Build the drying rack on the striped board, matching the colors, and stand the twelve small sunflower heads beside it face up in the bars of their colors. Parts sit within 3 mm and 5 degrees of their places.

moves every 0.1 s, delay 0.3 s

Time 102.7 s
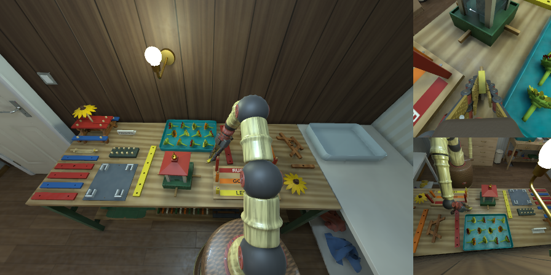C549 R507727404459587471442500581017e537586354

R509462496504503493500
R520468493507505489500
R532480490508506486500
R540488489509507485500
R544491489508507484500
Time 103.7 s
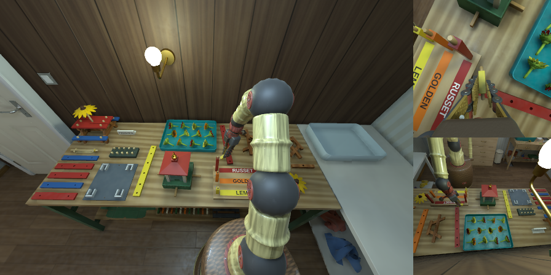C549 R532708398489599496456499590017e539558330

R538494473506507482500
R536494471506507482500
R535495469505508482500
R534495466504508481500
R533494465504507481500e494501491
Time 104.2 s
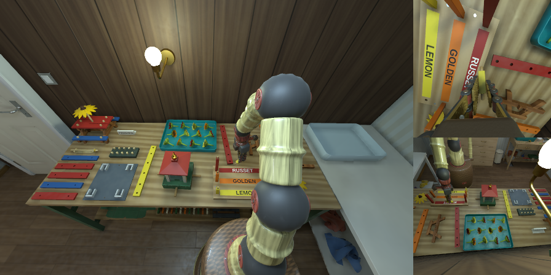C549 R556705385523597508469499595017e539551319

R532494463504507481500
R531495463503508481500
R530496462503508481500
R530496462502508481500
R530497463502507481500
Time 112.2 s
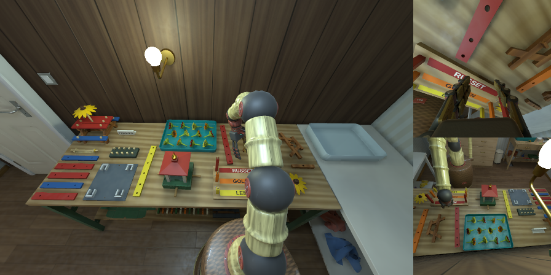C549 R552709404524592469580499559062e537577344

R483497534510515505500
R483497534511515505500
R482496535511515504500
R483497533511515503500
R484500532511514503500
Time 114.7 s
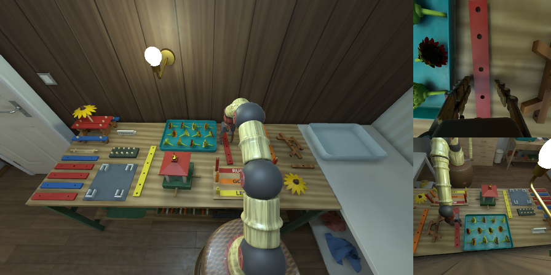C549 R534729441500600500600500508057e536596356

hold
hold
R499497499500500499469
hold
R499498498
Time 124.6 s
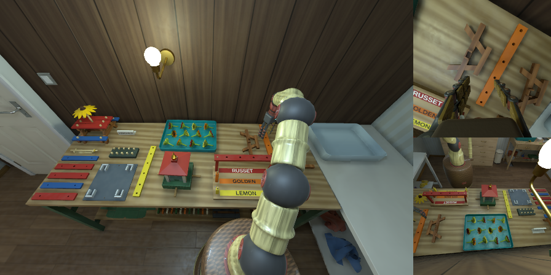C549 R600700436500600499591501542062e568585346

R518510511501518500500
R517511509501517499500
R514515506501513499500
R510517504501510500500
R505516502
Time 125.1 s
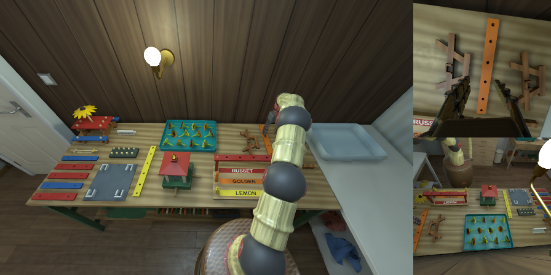C549 R611707444500600500600500507062e574597351

R501512500500502500500
R499506499
R499502499
hold
hold
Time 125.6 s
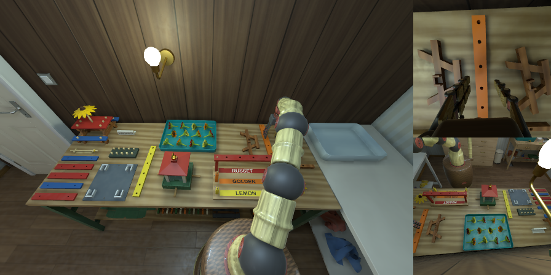C549 R613714445500600499600500499062e576605354

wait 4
R499497498
hold
hold
R499498498
R499499498501500500494
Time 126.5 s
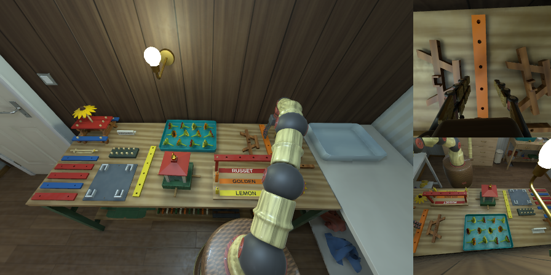C549 R613715445500600500600500499062e576605354

R499507498
R498516497
R498524497
R498526498
R498521498
R498514497
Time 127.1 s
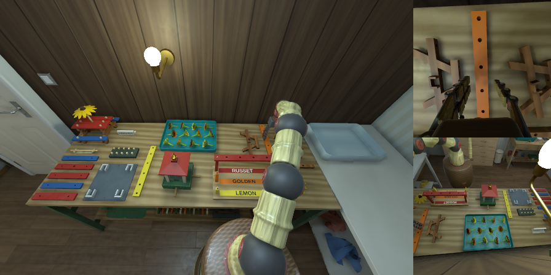C549 R613721444500600500600500499059e577608355

R498506497
R499502498
R499499499
hold
R499498498500500500469
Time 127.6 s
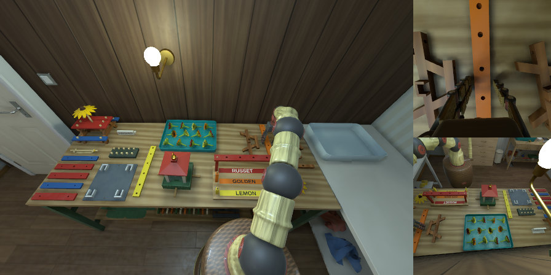C549 R612729444500600500600500499056e577612356

hold
R500498499
hold
hold
hold
hold
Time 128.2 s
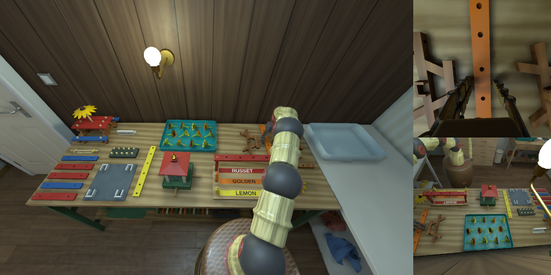C549 R612730444500600500600500499053e577612356

hold
hold
hold
R499488498
R499477498500501500500
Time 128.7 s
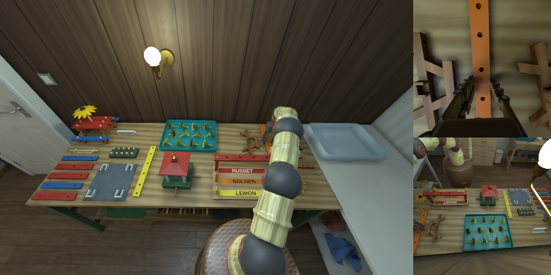C549 R612730444500600500600500499039e577612356

R499460499500504499500
R499451498500508500500
R498443497500512500500
R497443496500516500500
R495445494500518500500
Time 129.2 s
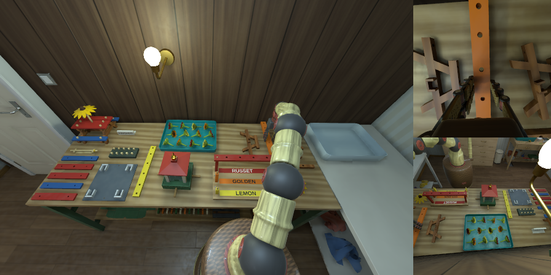C549 R612716444500600500600500493039e575603353

R491449491499518501500
R486455486499518501500
R481462481500519500500
R474473473500519500500
R468483466500518500500
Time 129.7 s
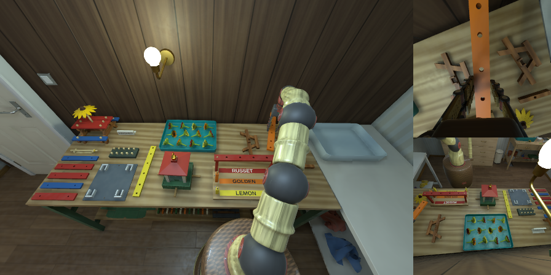C549 R608689440500600500592500462039e571586346

R465492460499517501500
R465495457499517501500
R467497455499517501500
R468497454500517501500
R469497453500516501500
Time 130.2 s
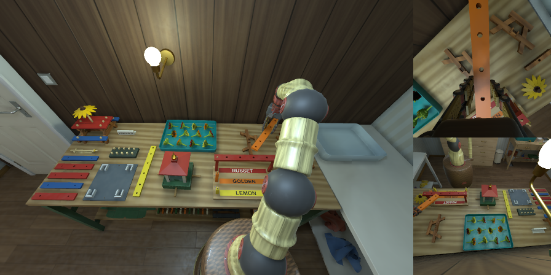C549 R593681423500600501574500433039e562566331

R470496452499516500500
R471497452499517500500
R472497453499517501500
R473498452499517501500
R473498451499517501500
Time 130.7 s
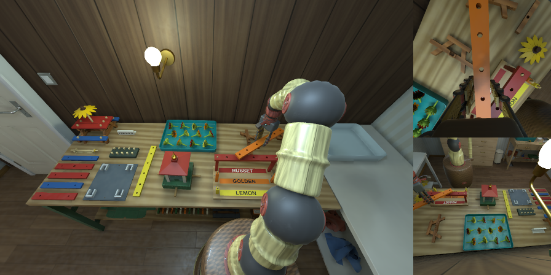C549 R575681396501600501546501411039e552552313

R472499451500517501500
R473501452500517501500
R475505456499517500500
R478509462499516500500
R486515476499512501500
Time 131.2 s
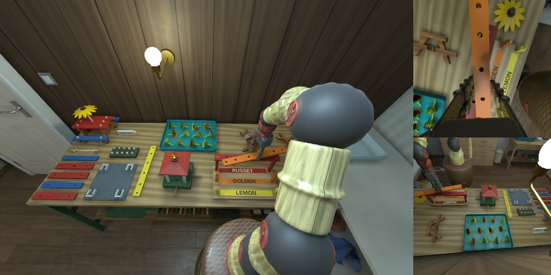C549 R562681373500600502519501402039e545543294

R494520489499507501500
R499519497499503501500
R501513500
R501507499501500500500
R500502498
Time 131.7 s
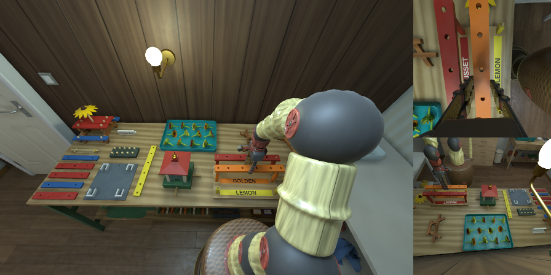C549 R556691362500600500500500400039e543544291

hold
hold
hold
R500499500
hold
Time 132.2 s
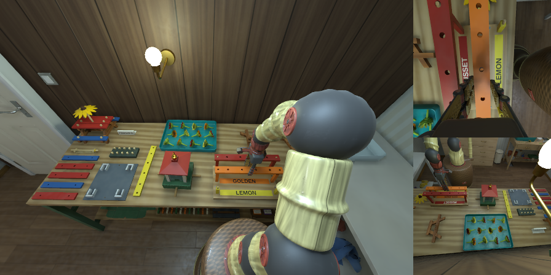C549 R556692362500600501500501400039e543544293

hold
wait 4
R500499499
R499501499
R499502499
R499502499500501499500
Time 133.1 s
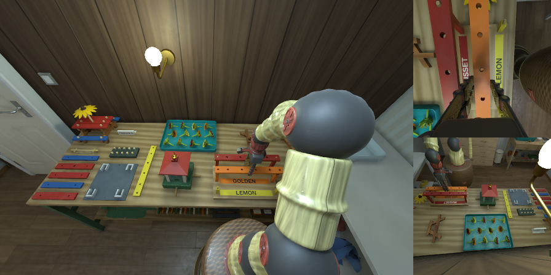C549 R556693362500600500500500400039e543545293

R499502499
R499503499500500500500
R499503498
R500503498
R500503499
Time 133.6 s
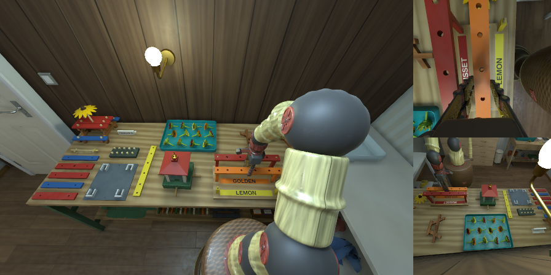C549 R556695362501600500499500400039e544545295

R500503499
R500503499
R500503499
R500503499
R500503499
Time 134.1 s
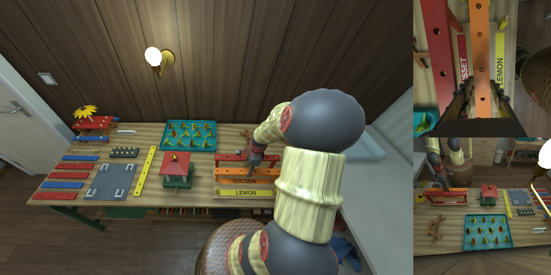C549 R556698362501600500499500400039e544546297

R500502499
hold
hold
R500498499
hold
hold
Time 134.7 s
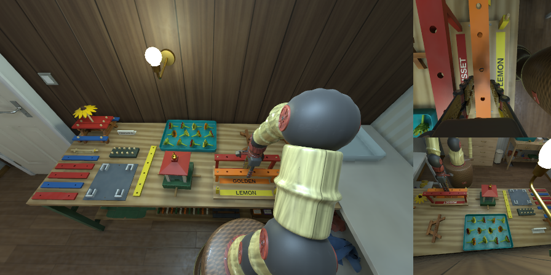C549 R556699362501600500499500400039e544547298

hold
R500499499500500500517
hold
hold
hold
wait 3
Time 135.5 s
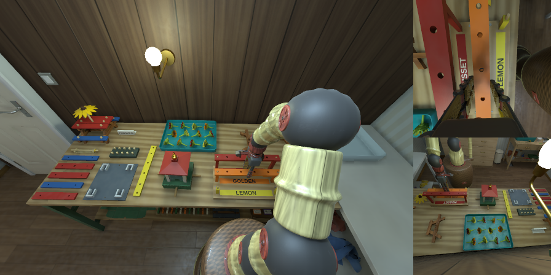C549 R556699362501600500499500400040e544547298

hold
R499496498
R499489498
R500480498
R500470499
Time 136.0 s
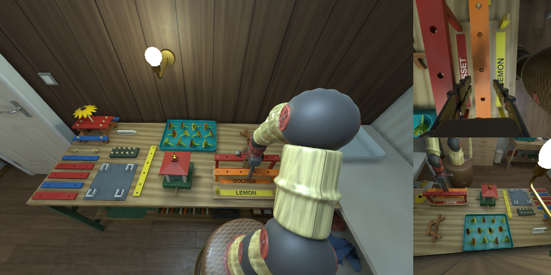C549 R556699362501600500499500400056e544547298

R500466499
R499469499
R499476498
R500482499
R500488500
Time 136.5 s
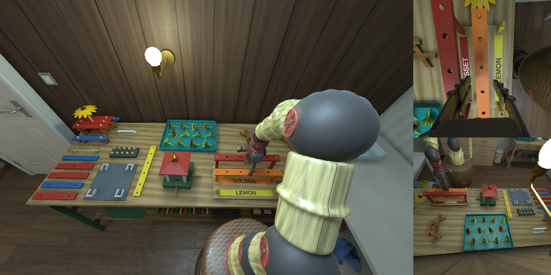C549 R556685362501600500499500400056e542542288

R500493500
R500496499
hold
hold
hold
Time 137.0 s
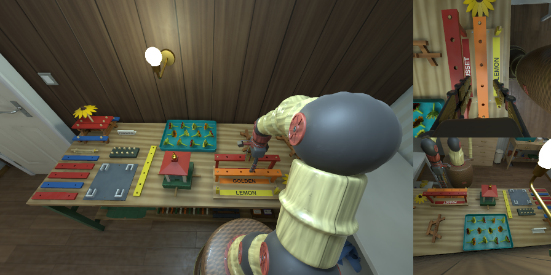C549 R555680362501600500499500400056e542541285

hold
hold
R501499500
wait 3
B501501500
B503508500
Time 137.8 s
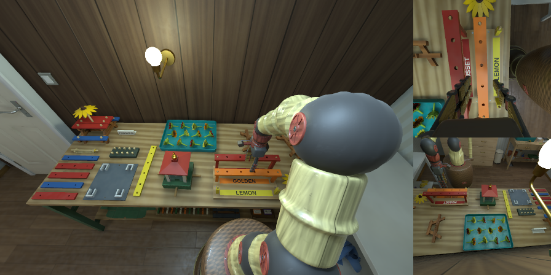C549 R556680362501600500499500400056e542541285

B508520500
B513533499
B517543499
B520551500
B522556500
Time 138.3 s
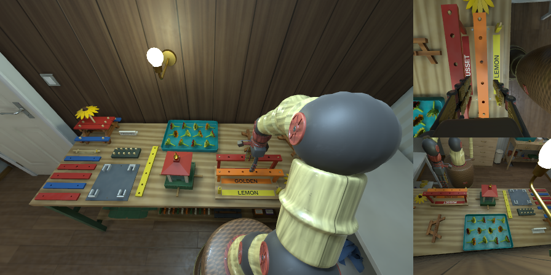C549 R554680362500600500499500400056e539541285

B523558499
B522558499
B521554499
B519548499
B515539500
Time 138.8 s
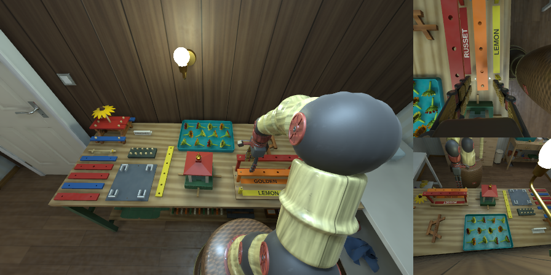C549 R556680362501600500499500400056e542541285

B510527500
B506514500
hold
hold
hold
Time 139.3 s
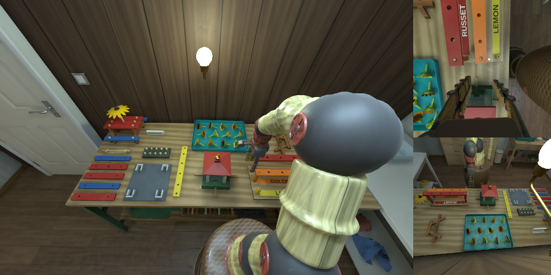C549 R557679362501600500499500400056e544540285

hold
hold
hold
hold
hold
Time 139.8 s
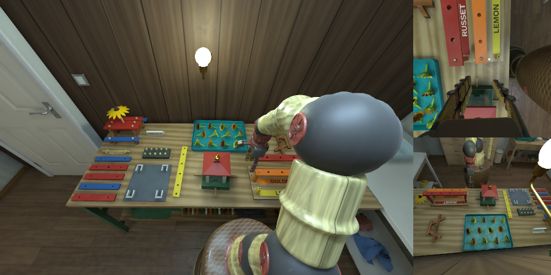C549 R556680362501600500499500400056e542541285

R494499494500497500506
R487499489500493500500
R477499482500487500500
R470499477500483500500
R467500474500481500500
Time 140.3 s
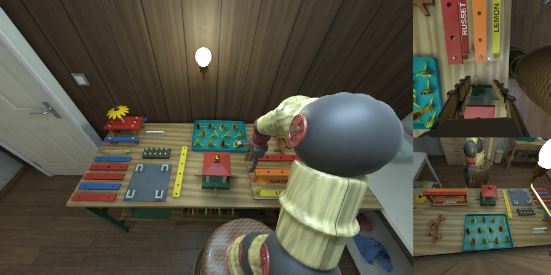C549 R553680360501600500504500400056e541540283

R466500473500481501500
R466500473500481501500
R466500474500481501500
R466500474499481501500
R466500476499480501500
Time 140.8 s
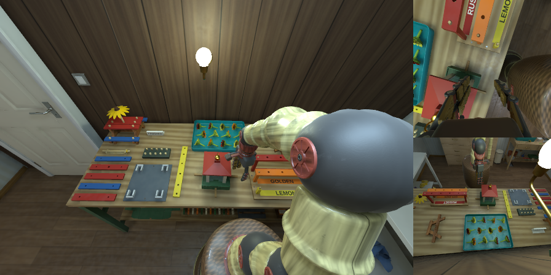C549 R536680348501600501537500407062e537538271

R464500482499480501500
R461500490499481501500
R458500507499482501500
R457500522499483501500
R457500531499484502500
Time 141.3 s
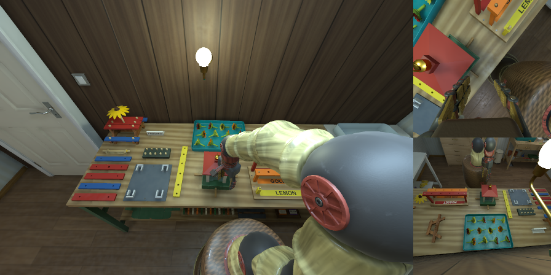C548 R517681338502600501568500426062e536538266

R457500535500484502500
R457499536500484501500
R458499536500485501500
R458499536500485502500
R458499537501485502500
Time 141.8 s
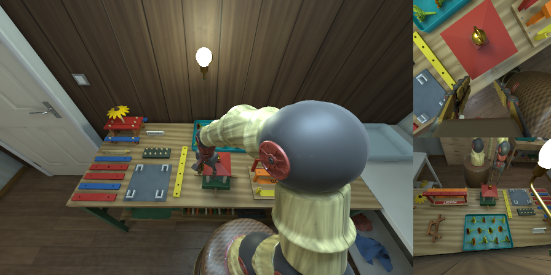C549 R491681355502600500588498453062e526541283

R458499537501485501500
R458499537500485501500
R458501536500485501500
R460505535501485501500
R468520528501488501500
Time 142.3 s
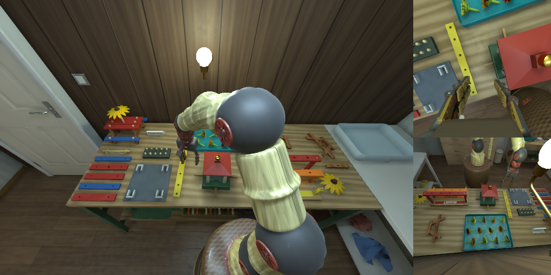C549 R470682372501600499597499477062e513548301

R478536520501492501500
R489548510501496501500
R497549503
R502543500
R503534499
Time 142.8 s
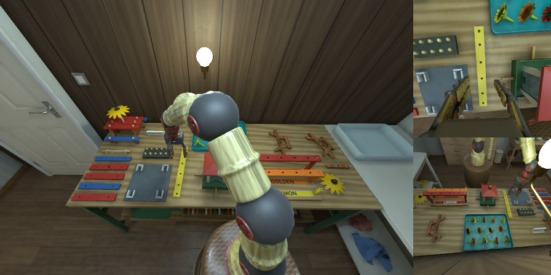C549 R455696384501600499600499495062e501561316

R502523499
R502515499
R501508499
R501504499
R501500500
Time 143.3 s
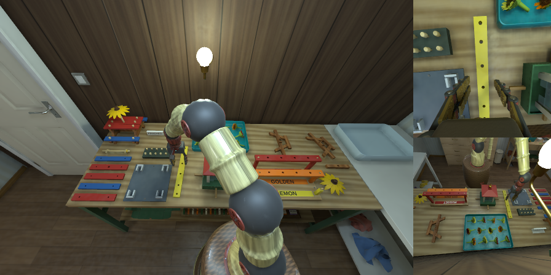C549 R455714384500600500600500495062e497569322

hold
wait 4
R502498500
hold
hold
hold
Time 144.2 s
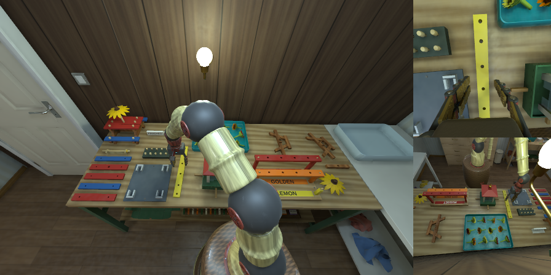C549 R455715385500600500600500495062e497570323

R502507499500500500494
R502517498
R502525498
R502526499
R502522498
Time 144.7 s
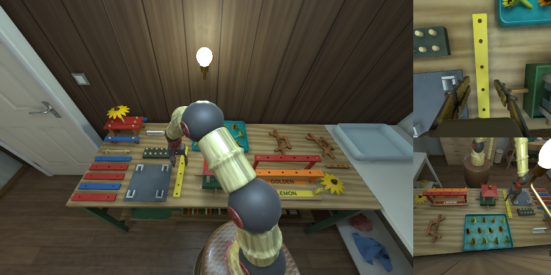C549 R455720385500600500600500495062e496572324

R502514498500500501500
R501506499
R502502499
hold
hold
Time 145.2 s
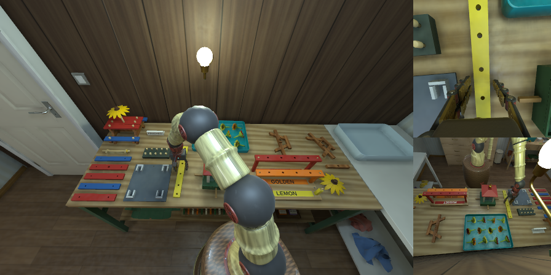C549 R456729384500600500600500495056e494578328

R501498500500500500469
hold
hold
R501499499
hold
hold
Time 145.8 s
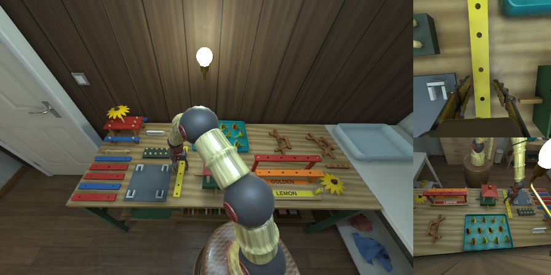C549 R456729384500600500600500495053e494578328

hold
hold
hold
hold
R501489499
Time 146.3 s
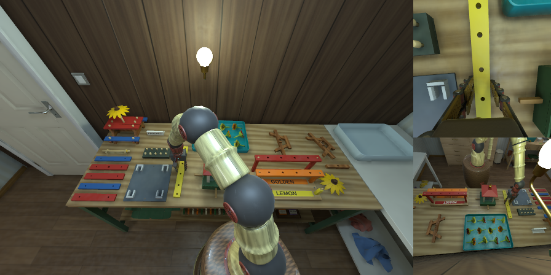C549 R456729384500600500600500495039e493578328

R501477499
R501461500500502500500
R502451499500504500500
R501444500500506500500
R501444499499508500500
R501443500499509500500
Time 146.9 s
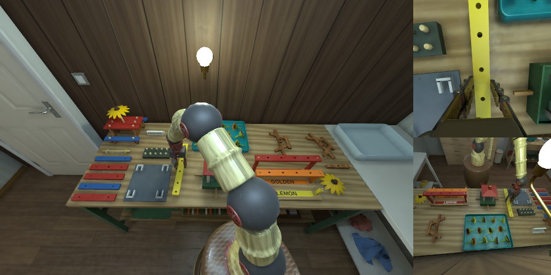C549 R456715384500600500600500493039e497570322

R502444500500510500500
R504443499500510500500
R507444496499510500500
R512445494499511500500
R517447492500512499500
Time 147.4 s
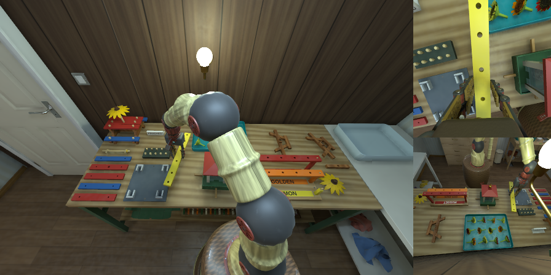C549 R457683384499600500597501474039e505556311

R524450488500513499500
R531456484499514500500
R539465481499515500500
R545475478499514500500
R548485476500513499500
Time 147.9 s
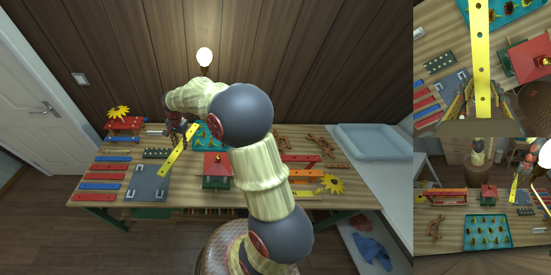C549 R468658378499600500588501452039e516544297

R549493475500512499500
R550501475499511499500
R550506476499510499500
R550509476499510499500
R550511476500510499500
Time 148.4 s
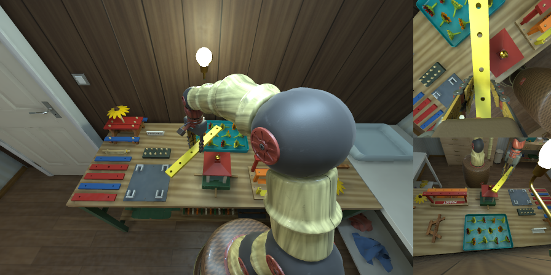C549 R490653367499600500576501435039e529537280

R551511478500509499500
R552511479500509499500
R552511480499509499500
R552512482499510499500
R553512484500510499500
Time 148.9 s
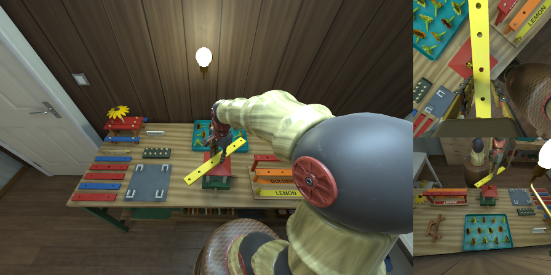C549 R516659356499600500563501422039e536536267

R553512485500509499500
R554512486500509498500
R554512488500510498500
R554512490500510498500
R554512492499509499500
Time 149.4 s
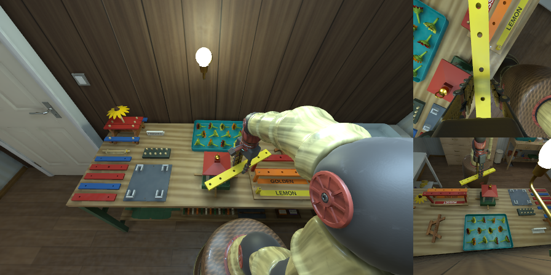C548 R546667347499600500547501412039e537537262

R555512494499509499500
R555512495500509498500
R555513496500509498500
R554513497500509498500
R554514499500510498500
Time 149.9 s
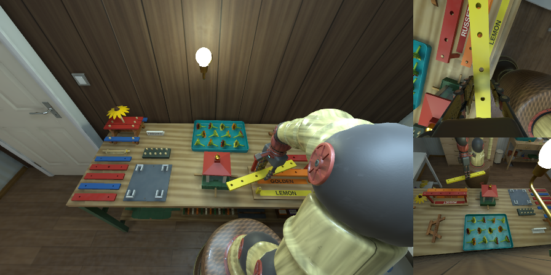C549 R575673344498600500531500405039e541538269

R554516498500510499500
R553519498500510499500
R550522498500510498500
R543527498500510498500
R535531498500510499500
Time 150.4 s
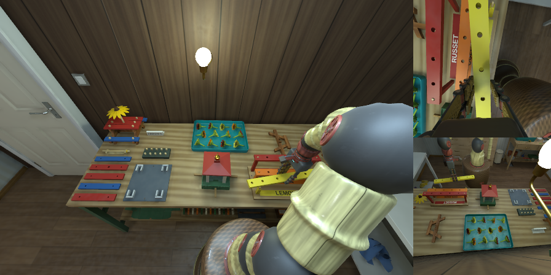C549 R600682344498600500515500401039e554542282

R521531498500507499500
R508529498500504499500
R500521498
R499514498
R499507499
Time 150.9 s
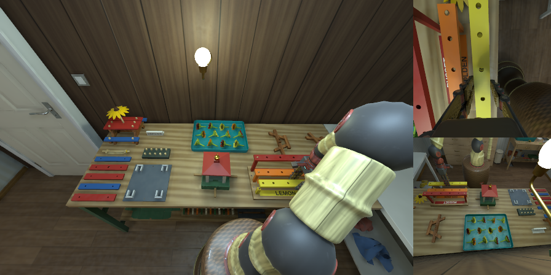C549 R615698343499600499500499400039e567550293

R500503499
R500500499
hold
hold
hold
